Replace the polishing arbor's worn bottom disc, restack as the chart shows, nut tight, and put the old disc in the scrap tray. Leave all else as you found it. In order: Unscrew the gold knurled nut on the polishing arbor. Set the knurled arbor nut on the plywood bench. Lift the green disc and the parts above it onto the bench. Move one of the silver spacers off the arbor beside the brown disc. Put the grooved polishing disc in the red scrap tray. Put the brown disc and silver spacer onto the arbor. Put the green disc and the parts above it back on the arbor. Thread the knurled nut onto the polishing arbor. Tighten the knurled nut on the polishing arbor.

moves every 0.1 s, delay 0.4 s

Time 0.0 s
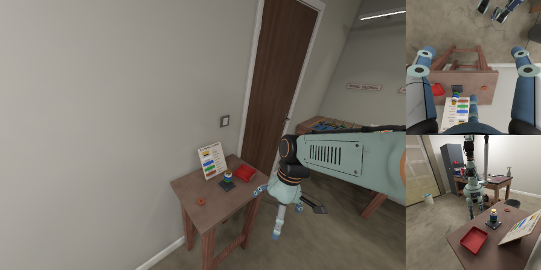C527 R560612323500600499400500493142t500418647i571541647m429541647e550517243

hold
B504499500
B515496500
B528493500
B541489500
B551487500
B557485500
B557485500
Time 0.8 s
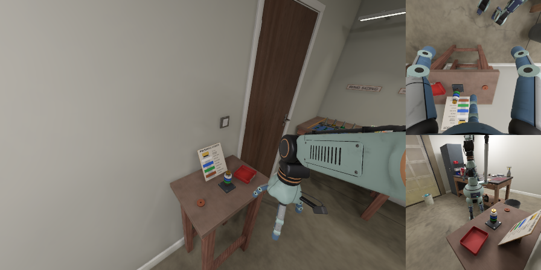C527 R560612324500600500400500493142t500418647i571541647m429541647e550517243

B553486500
B547488500
B538490500
B525493500
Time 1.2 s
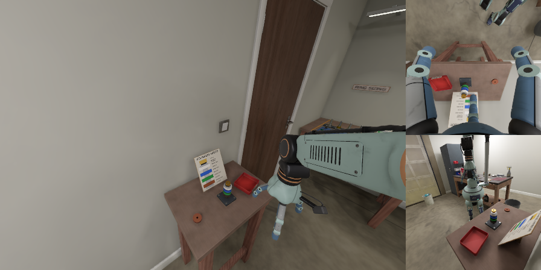C527 R560612323500600499400500493142t500418647i571541647m429541647e550517243

B511497500
hold
hold
hold
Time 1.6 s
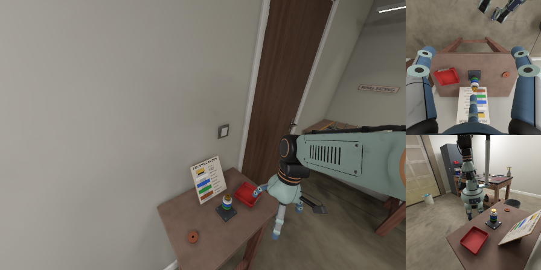C527 R560612323500600499400500493142t500418647i571541647m429541647e550517241

hold
hold
hold
hold
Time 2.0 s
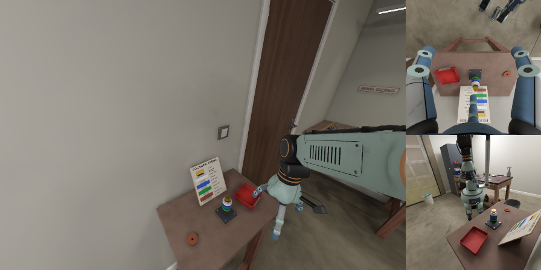C527 R560612323500600500400500493142t500418647i571541647m429541647e550517244

R494504508500503500500t500509500i492495500m508495500
R488509517501508500500t500512500i490494500m510494500
R481514527501512500500t500511500i490495500m510495500
R474517533500515500500t500508499i491495499m509495499
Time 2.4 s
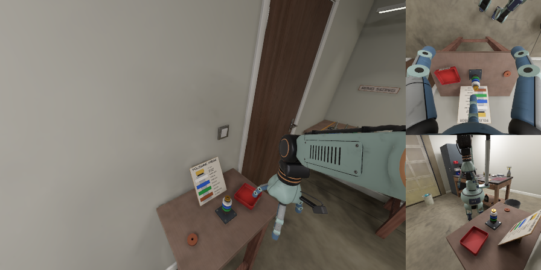C527 R560612323500600499400500493142t500418647i571541647m429541647e550517244

R471519538500517500500t500506500i491495500m509495500
R471520539501518501500t500505500i491494500m509494500
R471521539501518501500t500506500i490494500m510494500
R470521540501518501500t500507500i490494500m510494500
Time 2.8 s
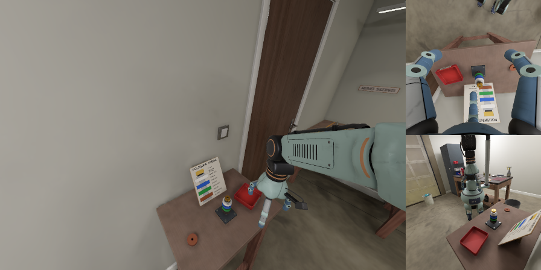C527 R552618334500600500400501510120t500431647i559534647m441534647e550519255

R471520539501517500500t500508500i490495500m510495500
R473519536501516500500t500508500i490494500m510494500
R478515529501513501500t500508500i490494500m510494500
R485510520501509501500t500508500i490494500m510494500
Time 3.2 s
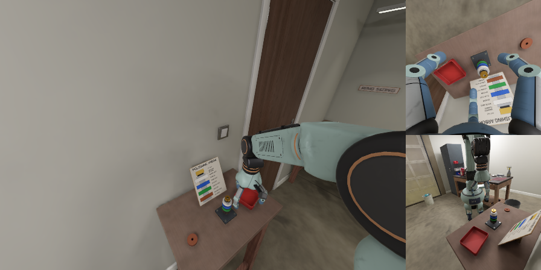C527 R541625349500600500406501533100t500438647i549528647m451528647e548524269

R493505510500505501500t500509500i489494500m511494500
Rt500511500i489494500m511494500
R500500500501500500500t500512500i495497500m505497500
R500499500t500512500i495497500m505497500
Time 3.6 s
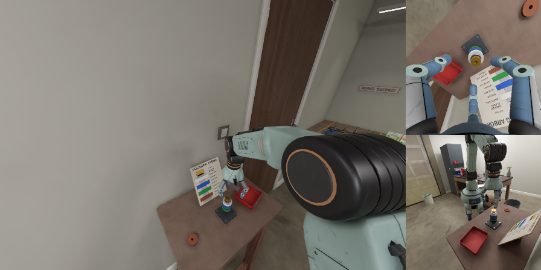C527 R529633364500600500416500554073t500449647i536521647m464520647e543534286

Rt500512500
Rt500506498i490494497m510495497
Rt500521492i472484485m528484485
R501501500500501500500t500508497i490494496m510494496
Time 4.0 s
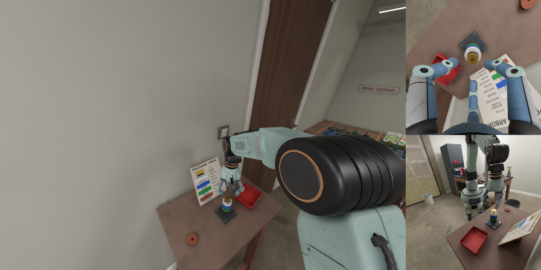C527 R529634365500600500417500555050t500463647i527516647m473516647e543534287

R500506499500508500500t500499502i508505503m492504503
R500512498500515500500
R500515499500518500500
R500513499500519500500
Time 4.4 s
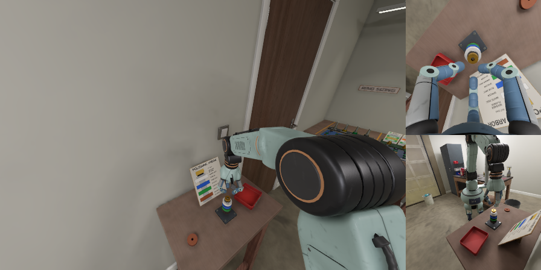C527 R529634365500600500417500556014t500478643i510506640m490506640e543534287

R500508499500525500500
R500503499500534501500
R500501500500542501500
R500501500500548500500
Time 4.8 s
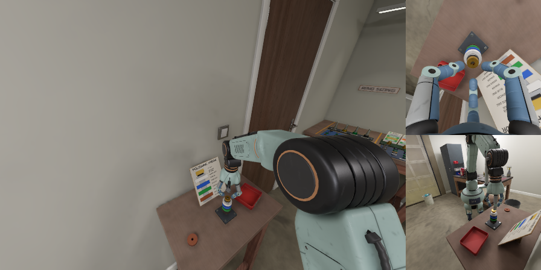C527 R529639364500600500434500575039t500472646i523514646m477513646e543536289

R500501500500552500500
R500500500500553500500
R500500500500552500500
R500501500500551501500
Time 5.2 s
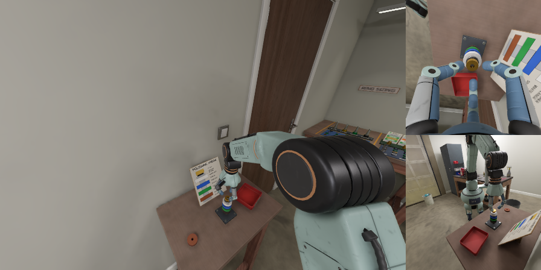C527 R529640364500600500489500599039t500472647i524514646m476514646e542536289

R500501500500552501500
R501500500500552500500
R500500500500552500500
R500500500500552500500
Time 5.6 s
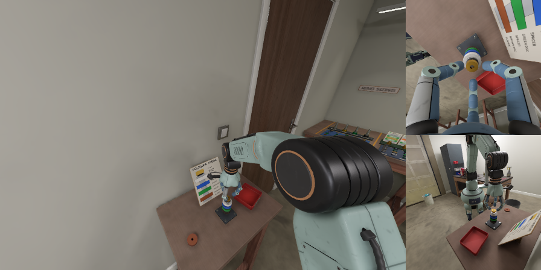C527 R529641364500600500564500577039t500472647i524514646m476514646e542536289

R500501500500552500500
R500501500500551500500
R500500500500552500500
R500500500501552500500
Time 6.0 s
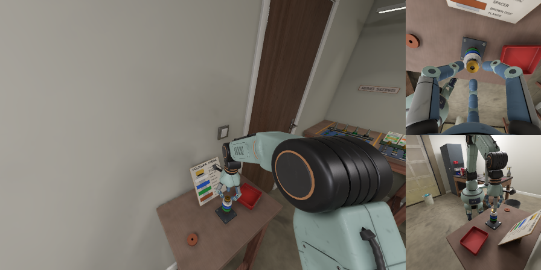C527 R529641364500600500600500508039t500472647i524514646m476514646e543536289

R500500500501552500500
R500500500500548500500
R500501500500530500500
R500501500500511500500
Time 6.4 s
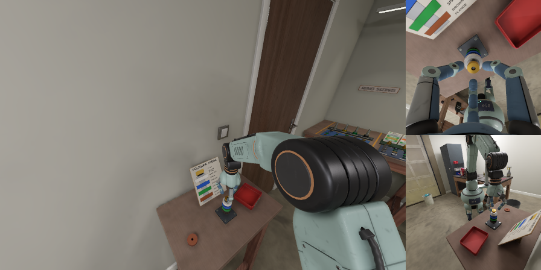C527 R529641364500600500575500434039t500472647i524514646m476514646e542536289

hold
hold
R500505499500500500500
R500510498500501500500
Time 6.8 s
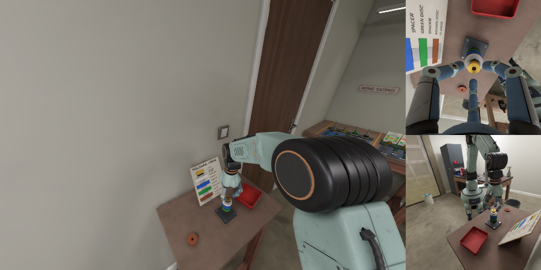C527 R529641364500600500538500407039t500472647i524514646m476514646e542536289

R500512498500502500500
R500510499
R500506500
hold
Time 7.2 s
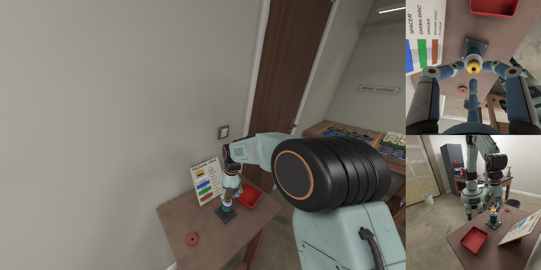C527 R529643363500600500537500407039t500472647i524514646m476514646e542536290

hold
hold
Rt500505500i496498500m504498500
R500500500500499500500
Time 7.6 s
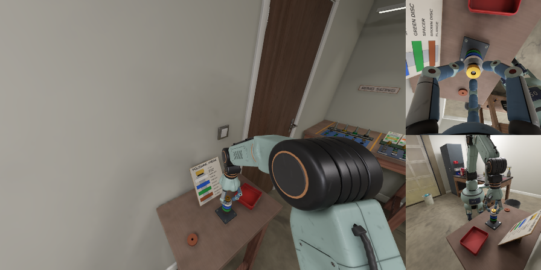C527 R529646363500600500536500407039t500472647i524514646m476514646e542537291

Rt500505500i496497500m504498500
R500500500500499500500t500505500i496497500m504498500
R500500500500498500500t500505500i496497500m504498500
R500500500500498500500t500505500i496498500m504498500
R500500500500497500500t500499500i496498500m504498500
R500500500500495500500t500505498i494497497m506496497
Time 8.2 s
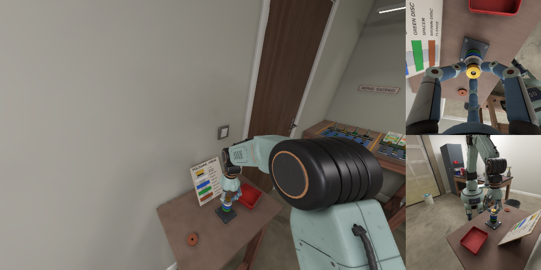C527 R529646363500600500537500407030t500477647i520512646m480512646e542537291

R500501500500491500500t500514493i484490490m517490490
R500501500500487500500t500522488i475485482m526485482
R500500500500486500500t500523487i473484481m527485481
R500499500500487500500t500522488i474484482
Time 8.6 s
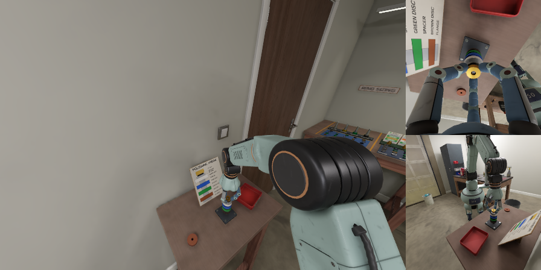C527 R529646363500600500540500408025t500480647i518510647m482510647e542537291

R499499499500488500500i475483483
R499499499500489500500i476483483m528487482
R499499499500489500500
R500499500500490500500
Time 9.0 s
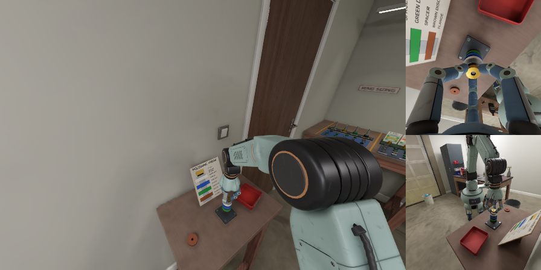C527 R529646363500600500557500418020t500482646i515510645m483508646e542537291

R500499500500494500500
hold
hold
Ri476482482m528487482
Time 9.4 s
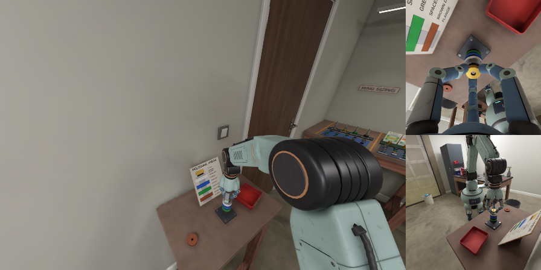C527 R529646363500600500570500429020t500482646i515510645m484508646e542537291

hold
R499499499
R499498499
hold
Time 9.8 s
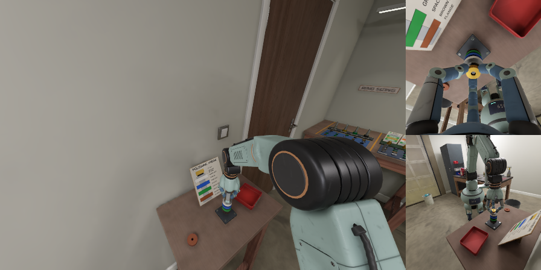C527 R529646363500600500573500431020t500482646i515510645m484508646e542537291

hold
R500498499500488500500
R500498499500474500500
R500499499500461500500
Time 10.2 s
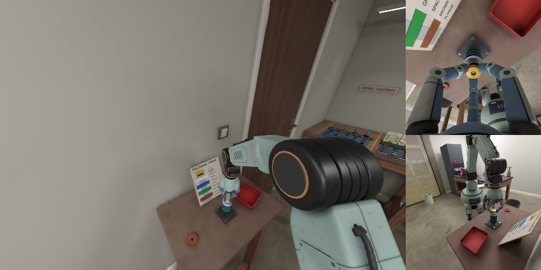C527 R529646363500600500573500431020t500482646i516509646m484509645e542537290

R500498500500452500500
R499498500500448500500
R499499499500446500500
R500498499500447500500
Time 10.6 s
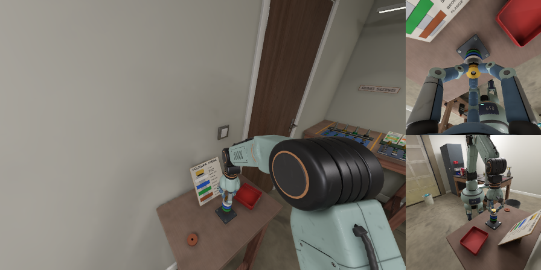C527 R529646363500600500588500453020t500482646i516509646m485509645e542537290

R500498500500446500500
R499498500500446500500
R499498499500447500500
R499499499500447499500
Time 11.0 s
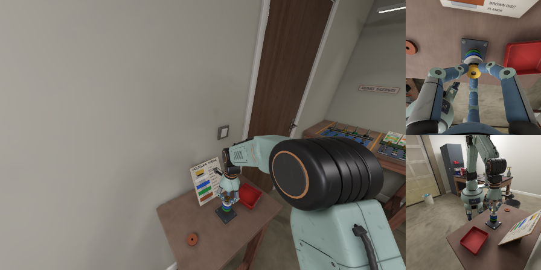C527 R529646363500600500592500539020t500482646i516509646m485510646e542537290

R499499500500446499500
R499498500500446500500
R499498499500447500500
R499499499500447500500
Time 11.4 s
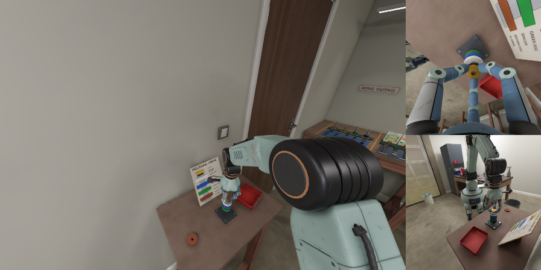C527 R529646363500600500535500594020t500482645i516509646m485510646e542537290

R499499499500447500500
R499498499500446500500
R499498499500446500500
R499499499500447500500
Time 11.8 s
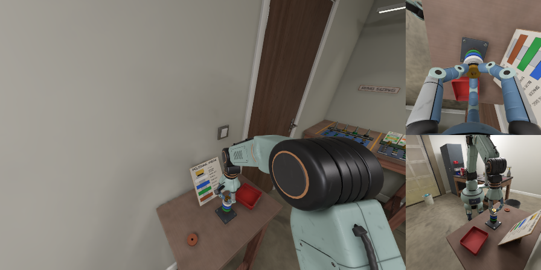C527 R529646363500600500456500590020t500482645i516509645m484509646e542537290

R499499499500447500500
R499498499500447499500
R499498499500446499500
R499499499500447500500
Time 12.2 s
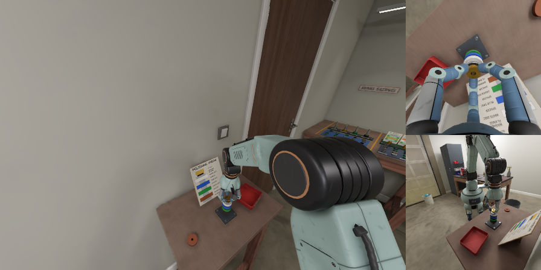C527 R529646363500600500408500538020t500482646i516509645m484509646e542537290

R499499499500447500500
R499498499500446500500i474484482m526485482
R500498499500447500500
R500499499500446500500
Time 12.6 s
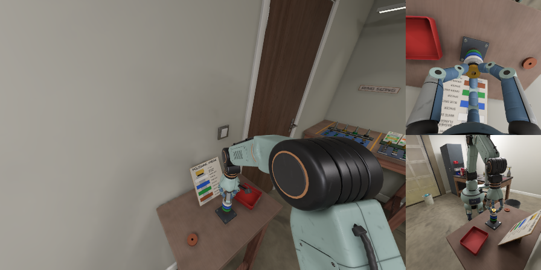C527 R529646363500600500413500451020t500482646i516508646m484509646e542537291

R499499499500451500500
R499498499500470500500
R500499499500489500500
hold
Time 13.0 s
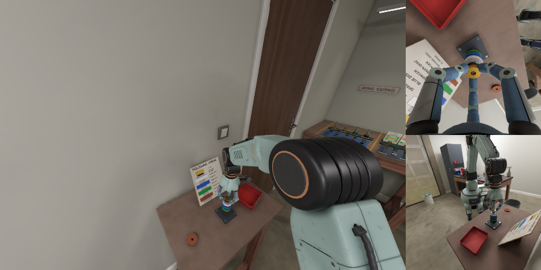C527 R529646363500600500477500403020t500482646i516509646m484508646e542537291

hold
R500499499500501500500t500517492i480487488m521489488
R499499499500502500500t500506498i493495497m508496497
R499499499500505500500t500499500i501500500m499500500
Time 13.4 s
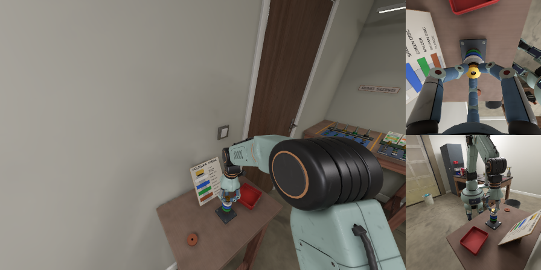C527 R529646363500600500504500400020t500482646i516509646m484508646e542537291

R500499499500509500500t500497500i502502500m497502500
R500499500500519500500t500497499i502502499
R500500500500529500500
R500500500500540500500
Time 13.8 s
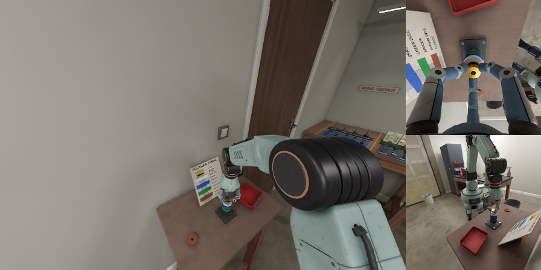C527 R529646363500600500501500400023t500480647i517509646m484509646e542537291

R500500500500549500500m499501500
R500500500500553500500i501501501m498501501
R500500500500553500500t500499501m498501500
R500500500500552501500i502501501
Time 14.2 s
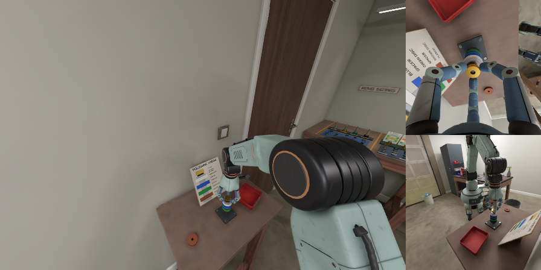C527 R529646363500600500459500409028t500477646i519511645m481510646e542537290

R500500500500552501500t500499501m499501500
R500500500500553500500t500499500
R500500500500553500500
R500500500500553500500
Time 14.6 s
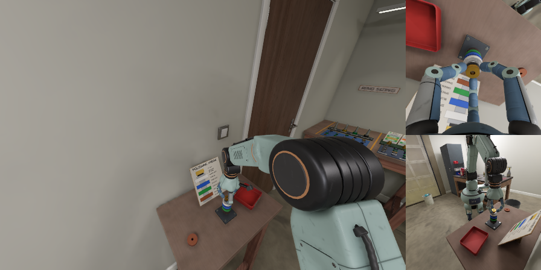C527 R529646363500600500406500466031t500476646i520511646m480511646e542537290

R500499500500553500500
R500499500500554501500
R500500500500553501500
R500500500500553500500
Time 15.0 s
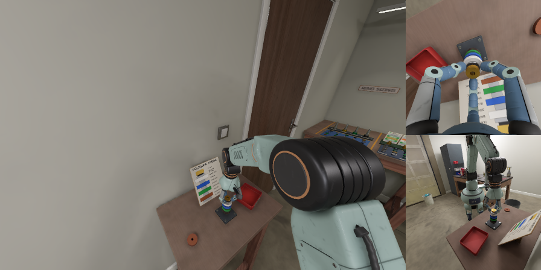C527 R529646363500600500410500544032t500475646i521512646m479512646e542537290

R500500501500552500500
R500500500500552501500
R500500500500554501500
R500500500500554500500
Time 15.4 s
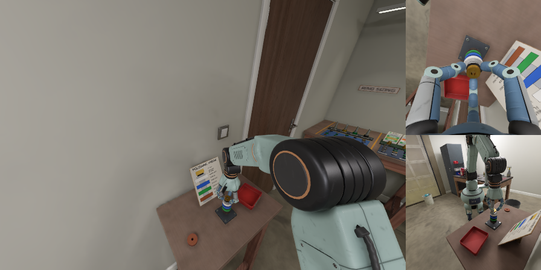C527 R529646363500600500462500593032t500475646i521512646m479512646e542537290

R500500500500552500500
R500500500500553501500
R500500500500553501500
R500500500500552500500
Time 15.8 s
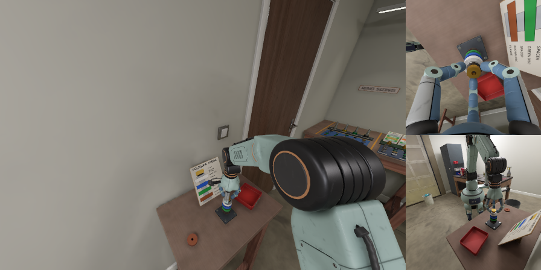C527 R529645363500600500540500591032t500475646i521512646m479512646e542537290

R500500500500553500500
R500500500500553500500
R500500500500552500500
R500500500500553500500
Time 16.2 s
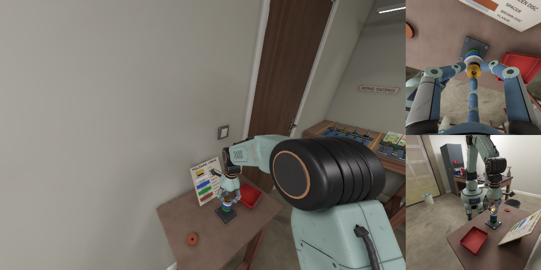C527 R529646363500600500597500525032t500475646i521512646m479512646e542537290

R500500500500554501500
R500500500500553501500
R500500500500549500500
R500500500500531500500
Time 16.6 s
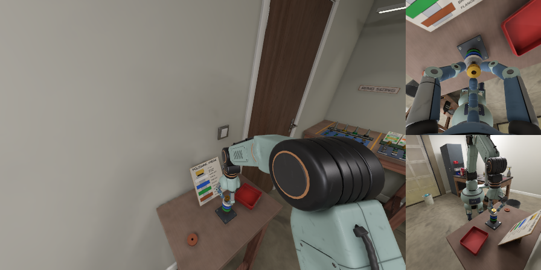C527 R529646363500600500590500456032t500475646i521512646m479512646e542537290

R500500500500510500500
hold
hold
hold
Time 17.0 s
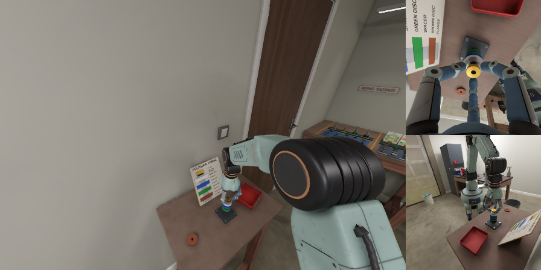C527 R529646363500600500533500406032t500475646i521512646m479512646e542537290

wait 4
R500501500500498500500t500505500i496498500m504498500
R500501500500495500500
R500500500500488500500i496498500m504498500
R500500500500479500500t500499500i496498500m504498500
R500500500500465500500t500499500i501500500m504498500
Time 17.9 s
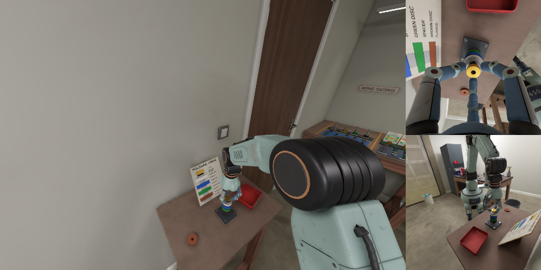C527 R529646363500600500533500405032t500475646i521512646m479512646e542537290

R500500500500452500500t500501499i498499499m501499499
R500500500500447499500t500507497i492495496m507496496
R500500500500446499500t500512496i486491493m513493493
R500500500500446500500t500513495i483489491m516491491
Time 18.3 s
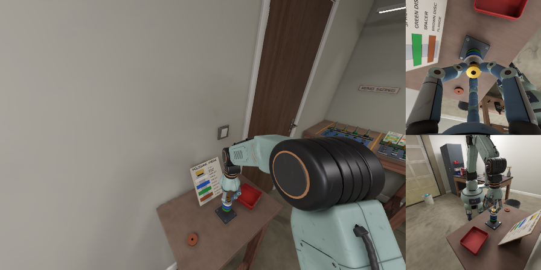C527 R529646363500600500550500413025t500479647i518511647m483510647e542537290

R500499500500446500500
R500499500500446500500m516492492
R499499500500446500500
R500499500500446500500m516493492
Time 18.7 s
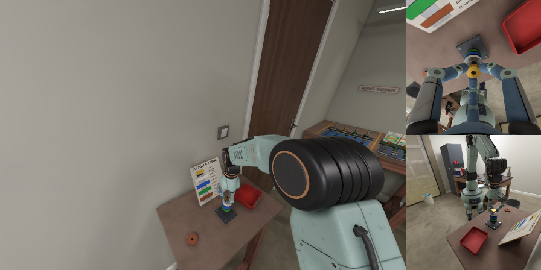C527 R529646363500600500598500482022t500481646i516511646m484508646e542537290

R500500500500446500500m517493491
R499500500500446500500
R499499500500445500500
R499499500500445500500
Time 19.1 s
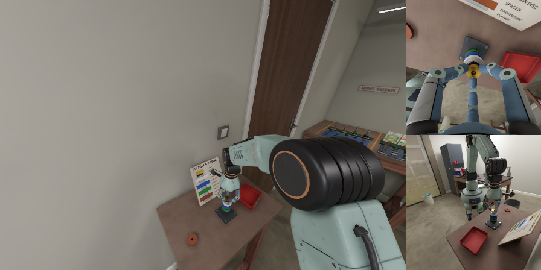C527 R529646363500600500586500551021t500482646i516511646m483508646e542537290

R499500500500447499500
R499500500500446499500
R499499499500446500500i486488492
R499499499500446500500
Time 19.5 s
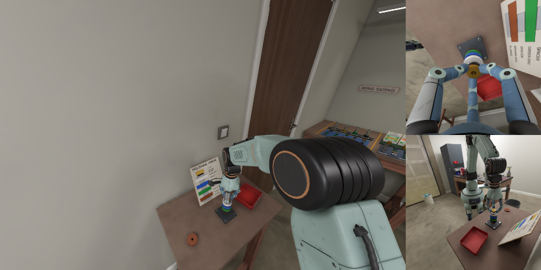C527 R529646363500600500520500598021t500482646i515511646m483508646e542537290

R499500499500446500500
R499500499500445500500
R500499499500445500500
R500500499500446499500
